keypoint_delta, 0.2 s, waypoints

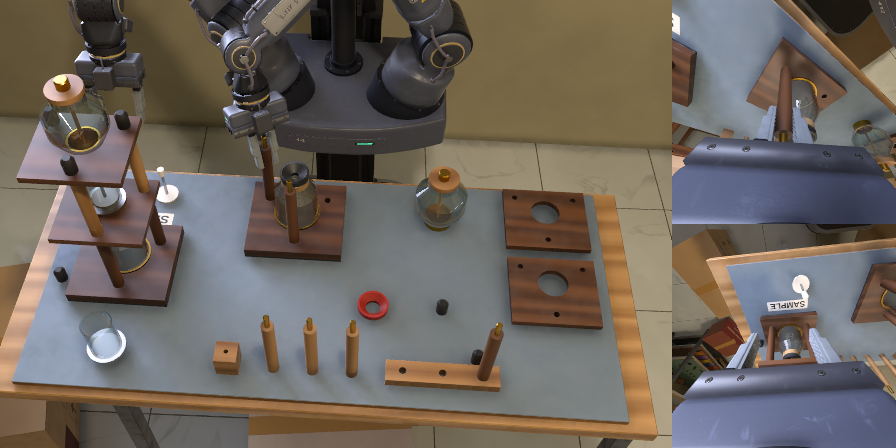R -410 1042 1036, -2 96 -26, 100 0 -7, 72. L -137 1123 1000, 15 94 -31, 90 0 44, 21. Base. Camera 1280, 0 80 60, 100 0 0

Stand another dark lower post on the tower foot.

R500500500 L500502500525500511476500487 B500500500
